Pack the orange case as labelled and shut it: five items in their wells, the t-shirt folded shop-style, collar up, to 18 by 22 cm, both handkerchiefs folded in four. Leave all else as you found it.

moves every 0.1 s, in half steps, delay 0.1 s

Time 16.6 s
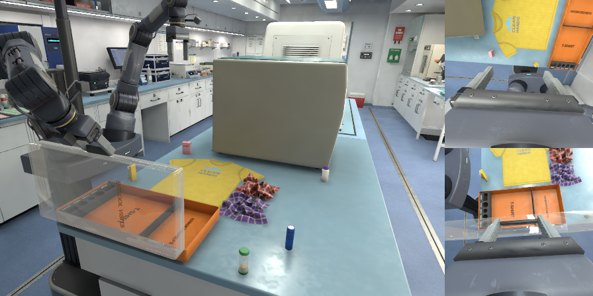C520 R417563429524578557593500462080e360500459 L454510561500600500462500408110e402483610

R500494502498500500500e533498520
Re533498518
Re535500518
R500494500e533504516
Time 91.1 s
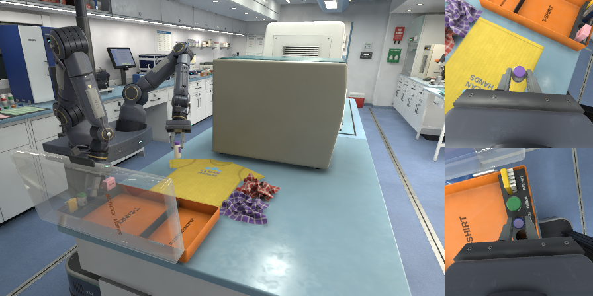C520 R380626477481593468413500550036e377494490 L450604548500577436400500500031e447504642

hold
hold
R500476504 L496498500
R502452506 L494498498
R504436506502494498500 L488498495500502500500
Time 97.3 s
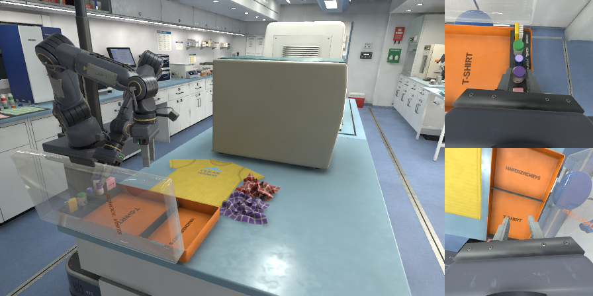C520 R444582452500600500496500400040e373502479 L384619486472576442410500543031e422514567

L500510502
L500510502
L500510502
L500510502
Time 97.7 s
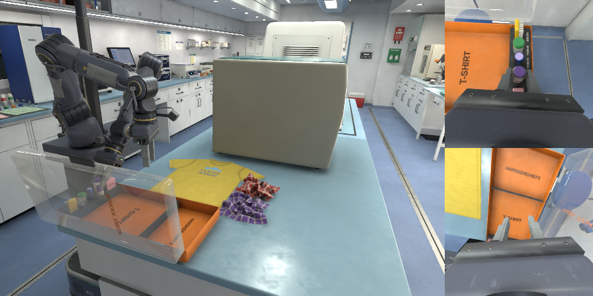C520 R444582452500600500496500400040e373502479 L384622486472576442410500543031e421516566

L498508504
L498508504
L498510502
L500510502
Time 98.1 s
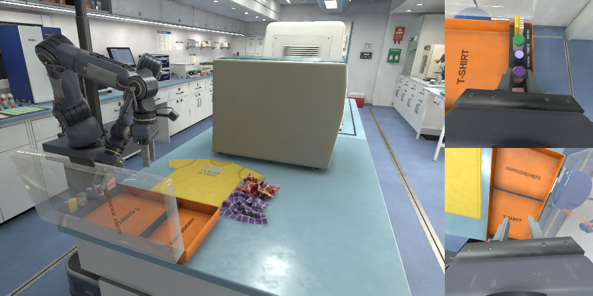C520 R444582452500600500496500400040e373502479 L384624486472576442410500543031e421517564

L500510502
L500510502
L498510504
L498508504
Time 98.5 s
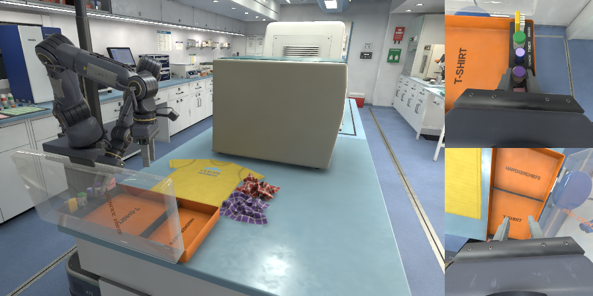C520 R444582452500600500496500400040e373502479 L384626486472576442410500543031e421519563

L498508502
L500498502
hold
hold
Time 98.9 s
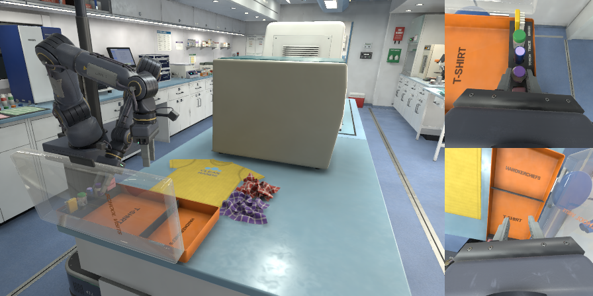C520 R444582452500600500496500400040e373502479 L384627486472576442410500543031e421519563

hold
hold
hold
L498498504500500500511
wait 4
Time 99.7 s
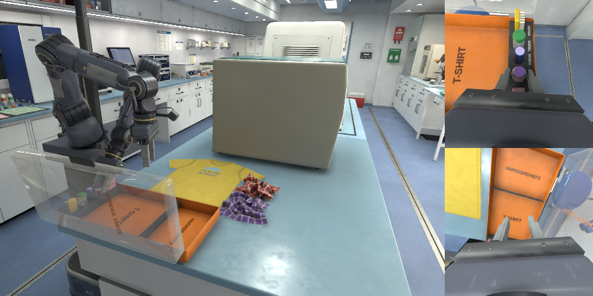C520 R444582452500600500496500400040e373502479 L384626486472576442410500543042e420519563

hold
L500476504
L503452508500500498500
L511432519502496498500
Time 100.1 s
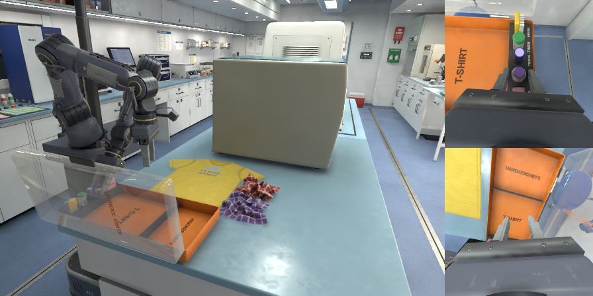C520 R444582452500600500496500400040e373502479 L384622487472577442410500543042e421515566

R500498504500498500500 L520424531504490498500
R500498504500494500500 L535432548508482497500
R500498504500492500500 L546448563512478497500
R500500506500494500500 L554460570514476497500
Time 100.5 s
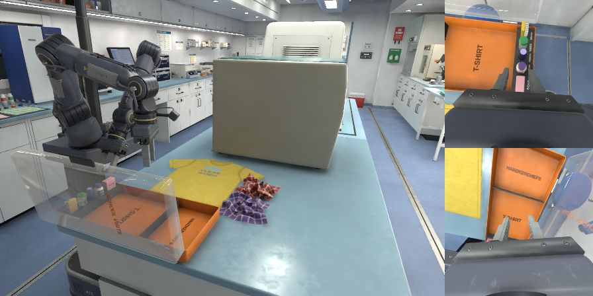C520 R444582452500600500500500400040e373502478 L391607496481580444405500532042e418500577

R502500506500494500500 L561466574514474497500
R503500508500492500500 L561472574514472497500
R503500508500490500500 L558480570514472497500
R503500510500488500500 L554484562514472499500
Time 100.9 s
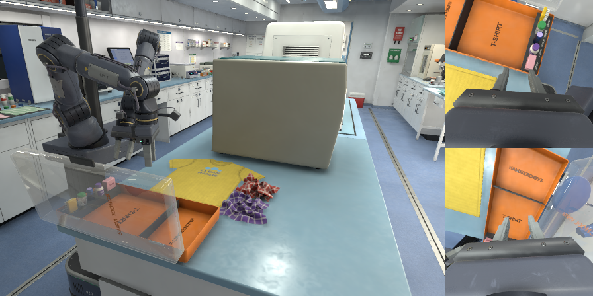C520 R445582453500600500506500400040e374502478 L405601512494586450401500512042e415490590

R503500512500484500500 L549488553512470503500
R505502516500482500500 L547490551512468505500
R507502518500484500500 L545490551512468507500
R509500521500484498500 L543490547512470505500
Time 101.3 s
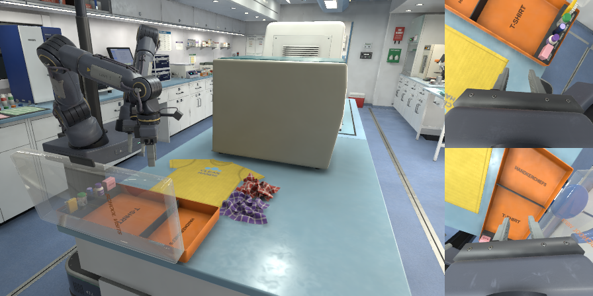C520 R446583456500600500519500402040e374503478 L416599524502591458401495486042e414485598

R511502523498484498500 L541490545512470505500
R510502525498482500500 L539490545512468505500
R510502527500482500500 L541492545512468505500
R512502527500484500500 L537492541512470505500
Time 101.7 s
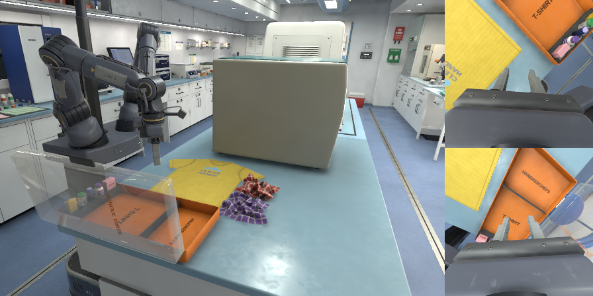C520 R449584461500600500532500405040e375503479 L425597533507594468407494463042e413483603

R512504529500484500500 L537492541512470505500
R512504531500484500500 L536494538512470505500
R512504531500484500500 L536496538512470505500
R514504531500482500500 L536494538512468505500
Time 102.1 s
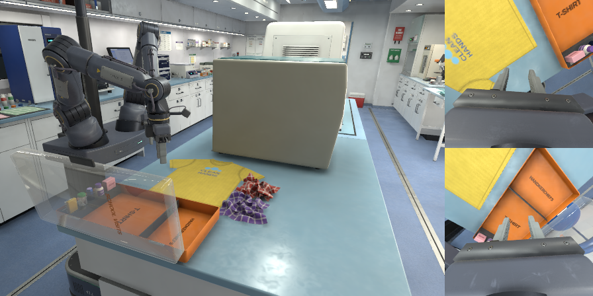C520 R452585466500600500542500409040e378503480 L433596540509597477417495444042e412482606

R514504529500482500500 L536494536512468505500
R512504529500484500500 L534494536512470505500
R510504531500484500500 L532496536512470507500
R510502529500482500500 L534496536512470505500
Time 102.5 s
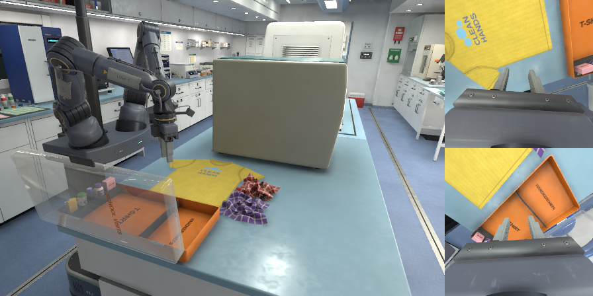C520 R455587472500600500554500416040e380504480 L440595548509599488433497426042e412482607

R512502527500484500500 L532496534510470505500
R510504527500486500500 L532496532508468505500
R510504527500486498500 L532496534506466504500
R510502525500486498500 L532494532502468502500
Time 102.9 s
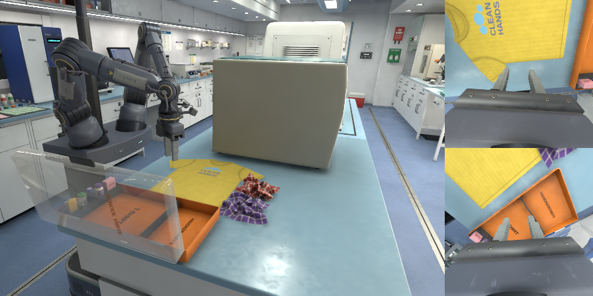C520 R458588478500600500563500422040e383505481 L448594555507600496452500412042e413482607

R510504527500488500500 L534494532500468502500
R510504527500488500500 L534496532500466502500
R510504529500488500500 L534496532500466502500
R508504529498488500500 L534496530500468502500
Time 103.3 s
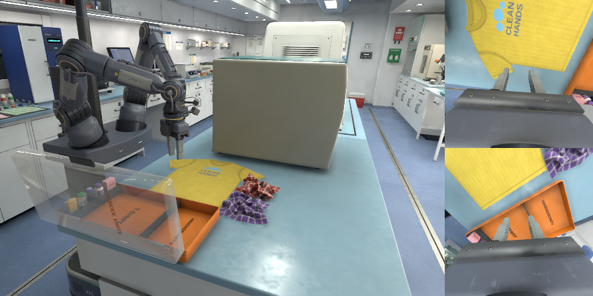C520 R460589484500600500571500429040e385505482 L456593562506600498479499402042e415482609

R510504527498488500500 L534496530500468502500
R512504527500488500500 L532496530500466502500
R510506529500488500500e516512499 L532496528500466502500
R508504527500488500500 L532496526500468502500
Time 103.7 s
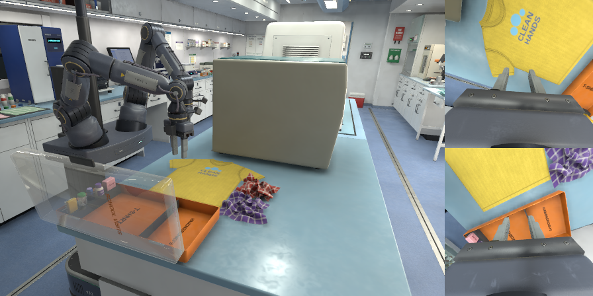C520 R463590489500600500576500436040e388507483 L463593568505600499501499400042e417483609

R508504525500490500500 L530496526500468502500
R510504525500488500500 L528496526500466502500
R508504525500488500500 L528496526500466502500
R507502522500488500500 L527496524500468502500
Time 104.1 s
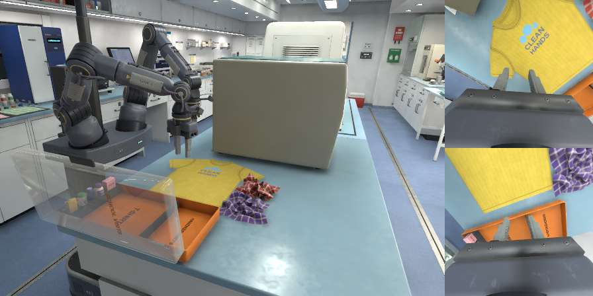C520 R465591494500600500582500442040e391508484 L470592573503600500526499404042e419484609

R507502520500488500500 L525498522500466502500
R507502518500488498500 L521498519500466502500
R505502516500488498500 L519498517500468502500
R503500514500488500500 L517498517498466502500
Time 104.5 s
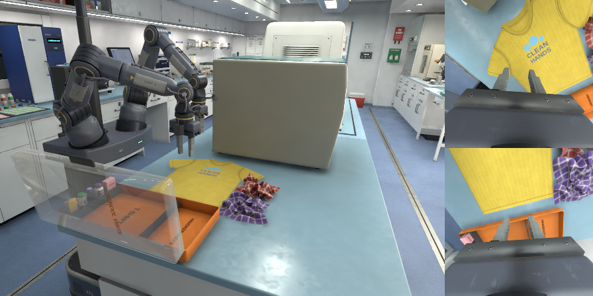C520 R467592498500600500587500450040e393509485 L475592577501600500549500413042e421485608

R503498512500490500500 L515498515498466502500
R503498510500492500500 L513498513500468502500
R501500510500492500500 L511498513500468500500
R501500508500494500500 L511498513500466500500
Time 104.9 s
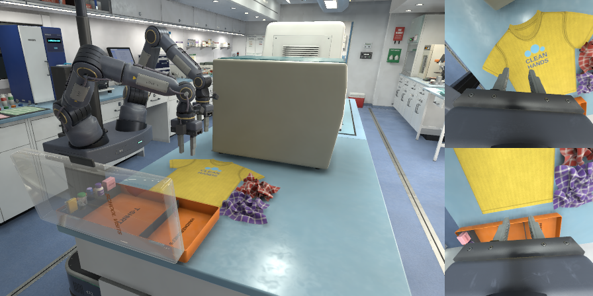C520 R468592500500600500590500456040e394510486 L478592580500600500570500428042e422486607

R501498508500494500500 L509498511500466500500
R499498508500494500500 L507500509500468500500
R500498506500496500500 L505500508500468498500
R500498504500496500500 L503498508500470498500
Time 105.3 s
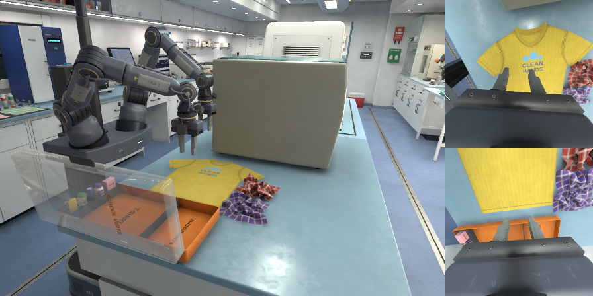C520 R468592501500600500592500460040e395510486 L481592582501600500587499451042e422486605

R500498504500496500500 L502498506500476500500
R500498504500496498500 L502498504500482500500
L502498502500488500500
L500498502500494500500
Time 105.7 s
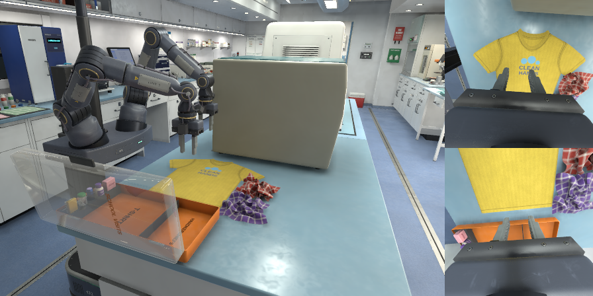C520 R469592502500600500593500462040e395510486 L481592582500600500592500461042e421486604

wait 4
R498498500
hold
R496500500
hold
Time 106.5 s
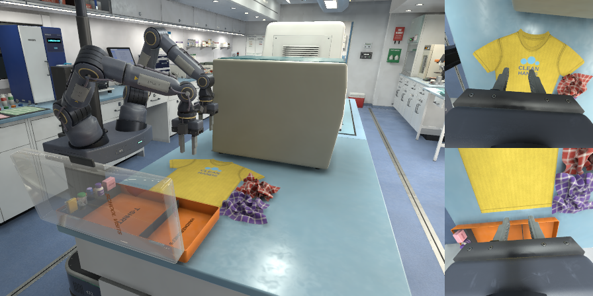C520 R468592501500600500593500462040e395510486 L481592582500600500592500462042e421486604

R498498500
hold
B503497500
B511488500
B522477500
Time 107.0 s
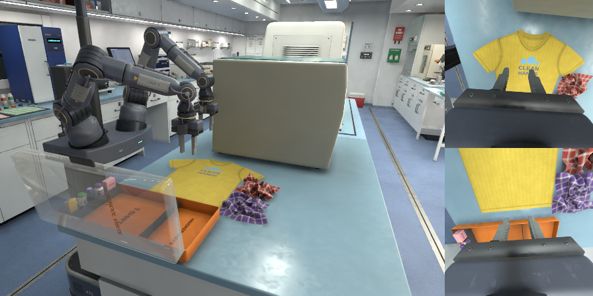C520 R469592501500600500593500462040e396510483 L482592582500600500592500462042e422486601

B530468501
B532466501
B528471500
B519481500
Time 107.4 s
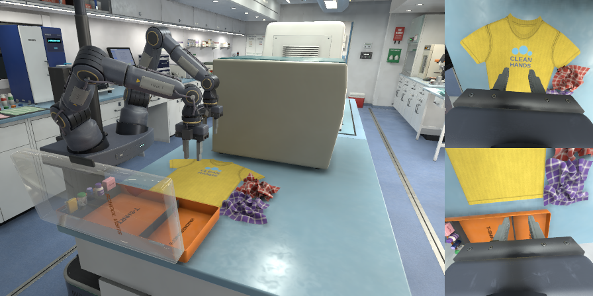C520 R476593482500600500593500462040e403510466 L489592563500600501592500462042e429486584

B508491500
hold
hold
hold
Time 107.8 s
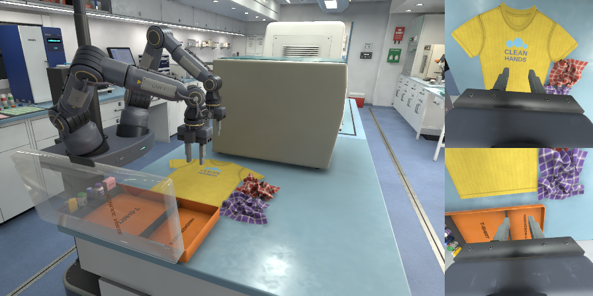C520 R477592479501600500593499463040e403509463 L490592560500600500592500462042e430486582

hold
hold
hold
hold
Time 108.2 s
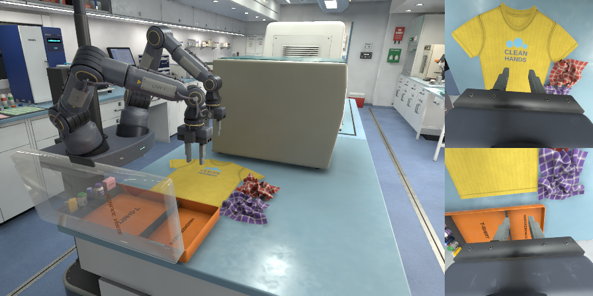C520 R477592478500600500593500462040e404510463 L490592560500600500592500462042e430486581

hold
hold
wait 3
R501510508 L513512511
R505526514 L529528522
